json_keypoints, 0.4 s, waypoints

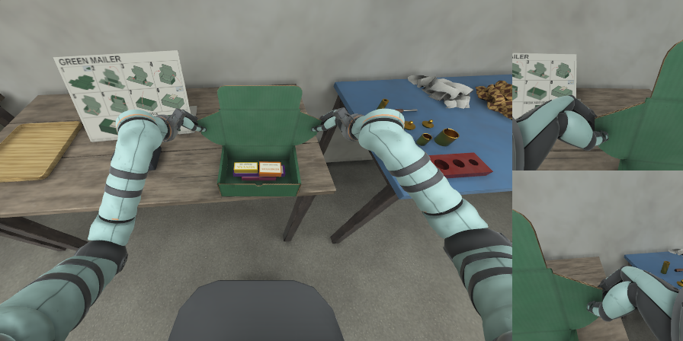R 588 -180 955, 29 66 -70, 92 -40 0, 0, tips 11 33 104, 18 43 105, 3 46 105. L 588 163 954, 29 -66 -69, -92 -40 -1, 0, tips 11 -33 104, 17 -42 105, 3 -46 105. Base. Head 0 46. Camera 147 0 1342, 58 0 -81, 0 -100 0
{"right": {"points": [553.6, -258.3, 1038.8, 578.6, -175.7, 954.8, 597.0, -183.6, 954.8], "thumb": [11.4, 32.9, 103.5], "index": [18.0, 42.7, 105.4], "middle": [3.0, 45.8, 105.5]}, "left": {"points": [553.2, 241.3, 1037.4, 579.3, 158.5, 954.0, 597.6, 166.5, 954.1], "thumb": [11.2, -32.8, 103.8], "index": [17.2, -42.5, 105.3], "middle": [3.0, -45.7, 105.3]}, "base": [0.0, 0.0, 0.000], "head": [0.000, 0.804]}

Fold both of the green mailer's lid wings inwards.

{"right": {"points": [513.0, -236.1, 1032.1, 560.6, -158.1, 953.6, 576.5, -170.3, 953.7], "thumb": [13.9, 42.3, 100.2], "index": [17.3, 36.7, 103.0], "middle": [4.0, 39.7, 102.4]}, "left": {"points": [513.7, 218.8, 1030.9, 561.5, 140.5, 952.9, 577.3, 152.7, 952.9], "thumb": [14.0, -42.0, 100.7], "index": [16.7, -35.2, 102.3], "middle": [4.0, -39.8, 102.3]}, "base": [0.0, -0.2, 0.000]}
